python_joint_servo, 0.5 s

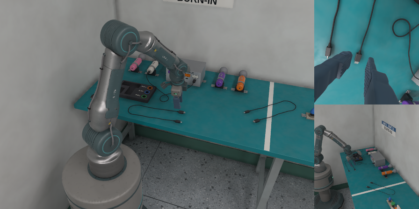R joints 1 14 120 11 34 49, 520 15 855, 23 10 -97, 83 50 25, 32. Torso joints 16. Base. Camera -373 -735 1724, 55 57 -61, 71 -70 -1
arm.servo_j([0.023, 0.236, 2.097, 0.191, 0.586, 0.859])
arm.gripper.move(0.032)
torso.move(0.016)
base.move(0.000, 0.000, 0.000)

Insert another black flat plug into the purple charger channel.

arm.servo_j([0.042, 0.280, 2.081, 0.198, 0.609, 0.875])
